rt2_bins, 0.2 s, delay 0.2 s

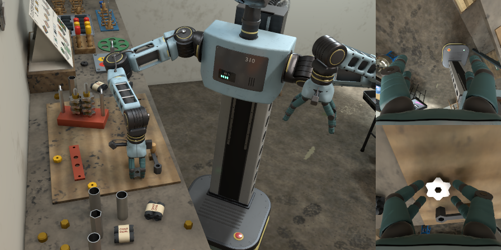R 481 -226 41, -1 0 -100, -84 -54 1, 52, tips 19 -34 131, 19 34 131, -19 34 131, -19 -34 131. L 376 294 364, 0 0 -100, 0 -100 0, 112, tips 19 66 131, 19 -66 131, -19 -66 131, -19 66 131. Base. Camera 1447 324 1051, -75 -29 -59, -40 92 6

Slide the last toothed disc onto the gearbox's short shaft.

0 128 128 127 128 128 128 165 128 130 128 128 125 127 128 125 127 128 131 127 128 128 128 128 128 128 0 128 128 128 128 128 128 128 128 128 128 128 128 128 128 128
